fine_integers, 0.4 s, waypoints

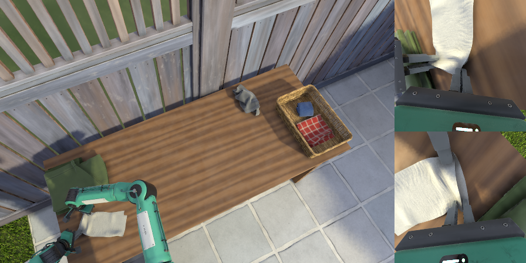R 603 14 815, -14 12 -98, 66 75 0, 12. L 522 75 824, 40 -41 -82, -63 53 -57, 2. Base. Camera 131 -392 2326, 38 -20 -90, -44 -90 1
60288,1402,81516,-10407,-27759,-927,1248,52236,7459,82448,-11624,25619,-8274,203,0,0,0

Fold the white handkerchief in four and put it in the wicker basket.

60281,1368,81502,-10402,-27774,-979,512,52237,7468,82426,-11622,25615,-8283,203,5,3,1
